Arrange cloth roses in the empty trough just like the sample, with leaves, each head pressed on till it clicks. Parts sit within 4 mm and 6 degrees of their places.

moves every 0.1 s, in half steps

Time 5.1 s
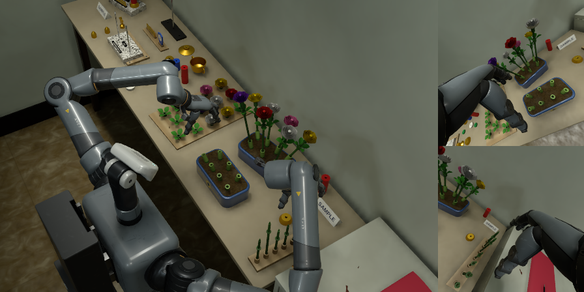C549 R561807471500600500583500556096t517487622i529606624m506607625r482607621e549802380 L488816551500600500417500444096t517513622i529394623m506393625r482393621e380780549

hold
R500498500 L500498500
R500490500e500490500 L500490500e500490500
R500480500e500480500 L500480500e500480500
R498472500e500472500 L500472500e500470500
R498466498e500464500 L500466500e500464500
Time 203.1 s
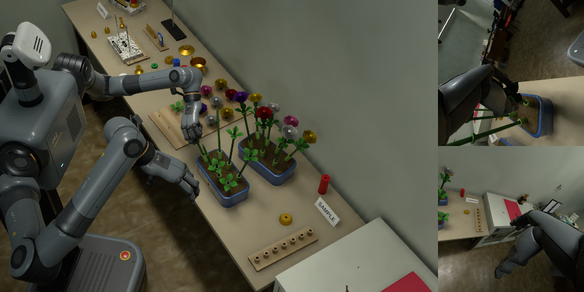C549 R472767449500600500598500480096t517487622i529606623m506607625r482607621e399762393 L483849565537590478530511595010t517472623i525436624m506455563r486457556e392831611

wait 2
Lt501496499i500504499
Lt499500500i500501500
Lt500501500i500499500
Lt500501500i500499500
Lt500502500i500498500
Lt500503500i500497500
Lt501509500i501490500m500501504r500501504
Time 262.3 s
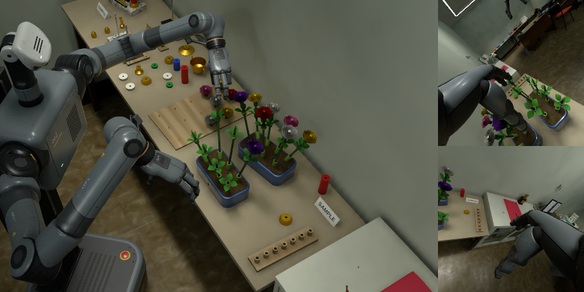C549 R472767449500600500598500480096t517487622i529606623m506607625r482607621e399762393 L502802579508596474475527593096t517512622i529394623m506398625r487460566e416799629

L498504504t500498500i499507501m500502499
L488518521498492498500t500493502i499513502m500511500
L481538542498482498500t500488502i499515501m500512500
L473558561500474500500t500485501i499512500m500512500
L468570572498468500500t500488500i499509500m500511500
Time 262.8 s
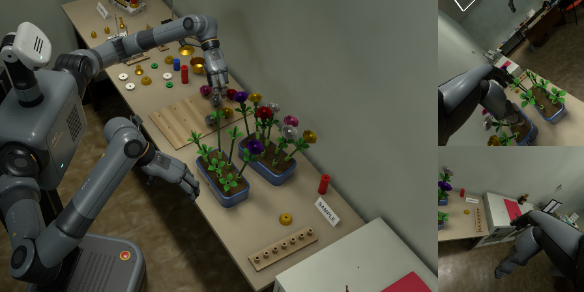C549 R472767449500600500598500480096t517487622i529606623m506607625r482607621e399762393 L498809588511596474465528589076t517501624i528410625m506407625r487460566e406803631

L470580572498466498500t499491500i500504500m500505500
L473586567498466498500t499496500i500502500m500504500
L479588563500468500500t500498500m500501500
L483592562500468500500t500495500i500503500m500503500r500500498
L486594558500466498500t500502500i500499500m500501500r500500501
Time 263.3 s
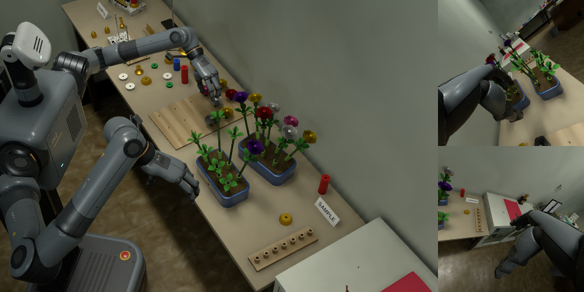C549 R472767449500600500598500480096t517487622i529606623m506607625r482607621e399762393 L492833606520595477439530573061t517492624i527415625m506415625r487460566e385814628

L488596554498466498500t500498500i500502500m500503500r500499500
L489600549498468498500t500501500i500499500m500499500r500500501
L495600545500468498500m500499500
L498592536500470500500e477522476
L501578526500476500500
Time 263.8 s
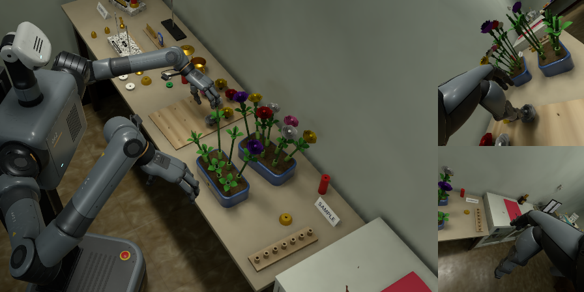C549 R472767449500600500598500480096t517487622i529606623m506607625r482607621e399762393 L491859619527595482420533551060t517492624i527415625m506415625r487460567e374822621

L504560514500486500500
L506538501
L506518497
hold
hold
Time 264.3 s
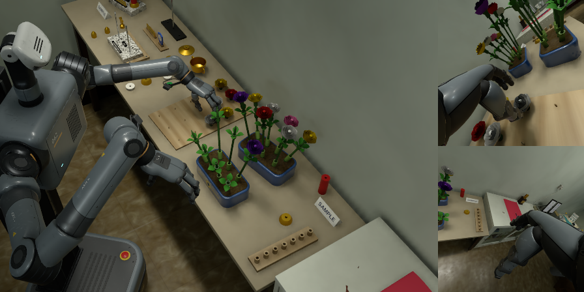C549 R472767449500600500598500480096t517487622i529606623m506607625r482607621e399762393 L492868621528595484417533546060t517492624i527415625m506415625r487460567e375825618

hold
hold
L500516498500494500500
L502532496500490500500
L505540493502492500500
L509538495
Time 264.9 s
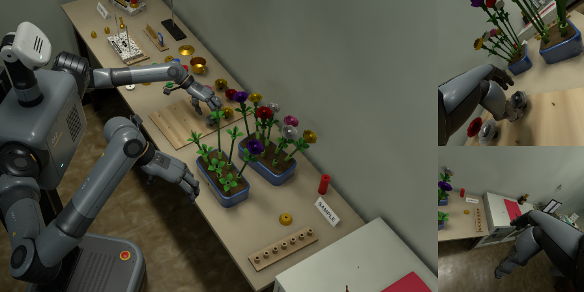C549 R472767449500600500598500480096t517487622i529606623m506607625r482607621e399762393 L493873620529595485415533542060t517492624i527415625m506415625r487460567e374827616

L511538495500498500500
L509534495
L506520495
L502506500
hold
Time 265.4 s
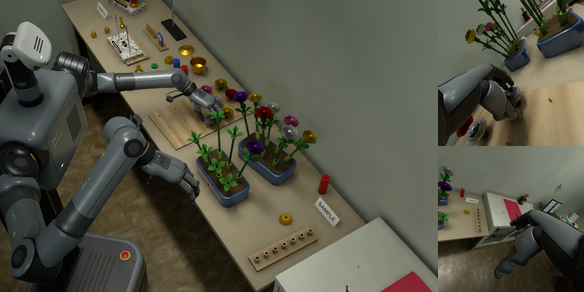C549 R472767449500600500598500480096t517487622i529606623m506607625r482607621e399762393 L495881619529595486415532541060t517492624i527415625m506415625r487460567e377829614

hold
Lt500499500i500502500m500503500
L500500500t500497500i500504500m500505500
Lm500505500
Lt500497500i500504500m500505500
Lt500496500i500505500m500505500
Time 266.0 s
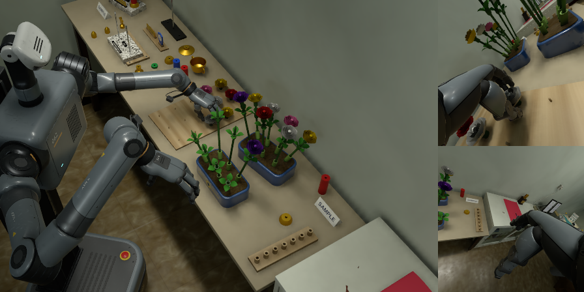C549 R472767449500600500598500480096t517487622i529606623m506607625r482607621e399762393 L495880619529595486415532541053t517489624i527419625m506420625r487460567e377829614

Li500505500m500502500
Lt500496500i500505500m500500499
Lt500496500i500500499m500499500
Lt500496500
Lt500495500i500499500
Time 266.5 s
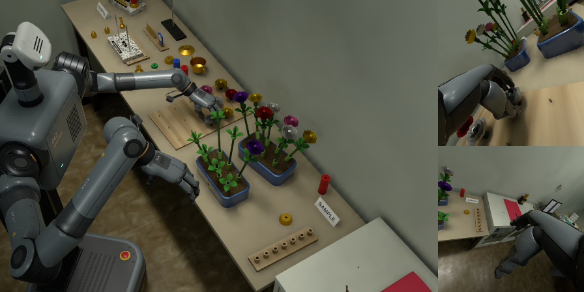C549 R472767449500600500598500480096t517487622i529606623m506607625r482607621e399762393 L495880619529595486415532541046t517483624i526422624m506420625r487460567e377829614

Lt500496500
Lt500495500
Lt500496499i500503500m500503499
Lt501486497i499508499m500509498r500500498
Lt502478494i499513498m500513497r500500497
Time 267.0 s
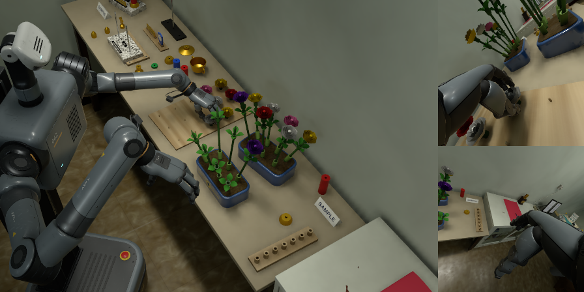C549 R472767449500600500598500480096t517487622i529606623m506607625r482607621e399762393 L495881619529595486415532541043t517480624i526421625m506420625r487460567e377829614

Lt502476494i499514498m500513497
Lt502476493i499515497m500514496r500500497
Lm500514496r500500497
hold
Lr500500497
hold
L500496500
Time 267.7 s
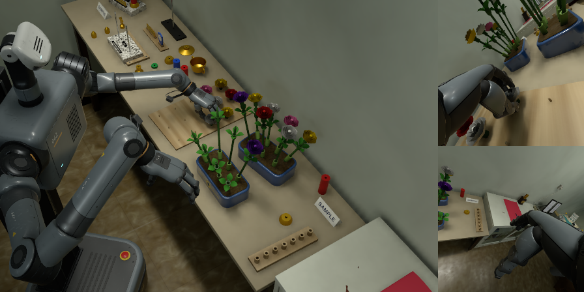C549 R472767449500600500598500480096t517487622i529606623m506607625r482607621e399762393 L495881619529595486415532541033t516475622i526425624m506425624r487460560e377829614

L500476500r500499498
L502452498
L503426494498506498500t503478494i499514498m500513497r500499498
L505406487494512497500
L508396479491516495500
